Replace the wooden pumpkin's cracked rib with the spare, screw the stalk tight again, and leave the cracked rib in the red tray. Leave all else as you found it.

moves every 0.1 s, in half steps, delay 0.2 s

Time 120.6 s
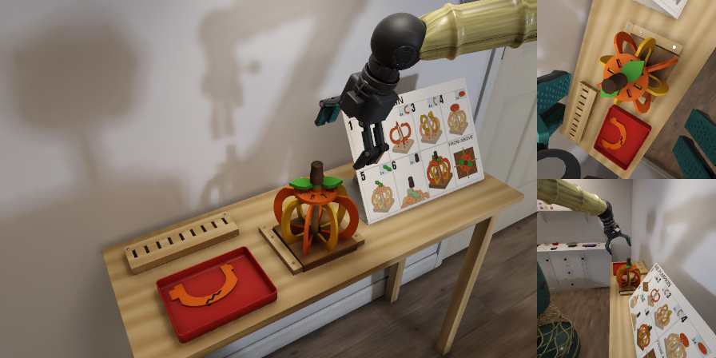C535 R536607429472593525553536423111e671537401

hold
hold
hold
hold
hold
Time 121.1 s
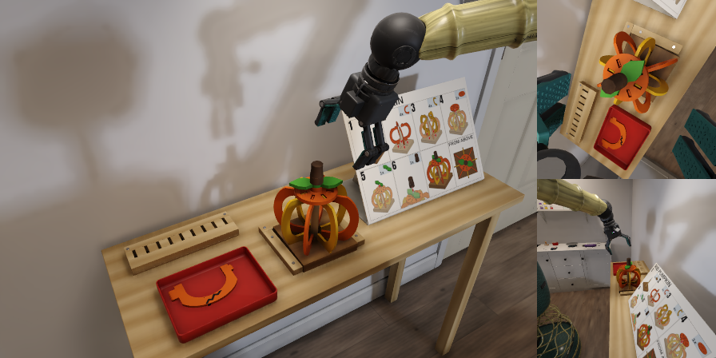C535 R536607429472593525553536423111e671537401

hold
hold
hold
hold
hold
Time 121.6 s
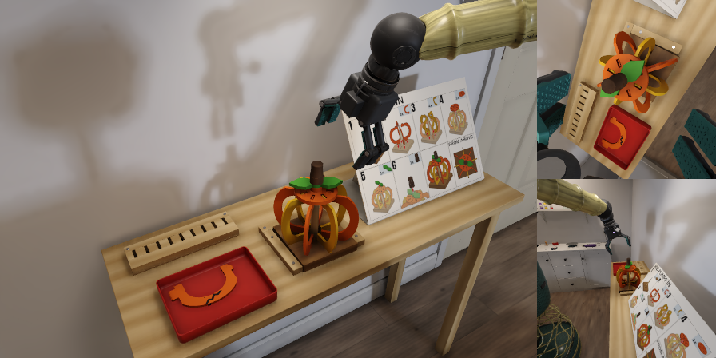C535 R537607429472593525553536423111e671537401

done
